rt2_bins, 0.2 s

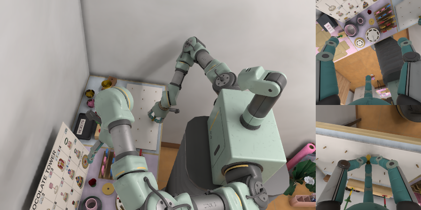R 297 -377 53, 22 -17 -96, 44 90 -5, 10, tips 0 -13 146, 11 7 146, -11 7 147. L 446 99 519, 0 0 -100, 0 -100 0, 142, tips 0 82 147, 71 -41 147, -71 -41 147. Base. Camera 381 515 1291, -6 -62 -78, -99 -4 11

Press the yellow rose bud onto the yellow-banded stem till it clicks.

0 129 128 137 128 128 128 252 128 128 128 128 128 128 128 128 128 128 128 128 128 128 128 0 128 128 128 128 128 128 128 128 128 128 128 128
